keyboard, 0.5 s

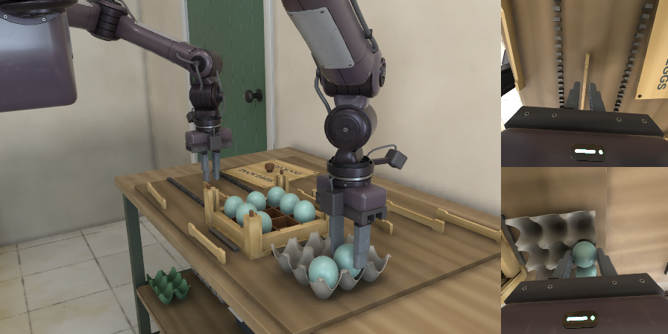R 143 341 669, 0 100 0, 49 0 -87, 44. L -114 351 1148, 0 100 0, 88 0 48, 16. Base. Camera 416, -1 28 96, 100 3 0

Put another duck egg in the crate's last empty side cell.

R> a8 r36 w17 x8
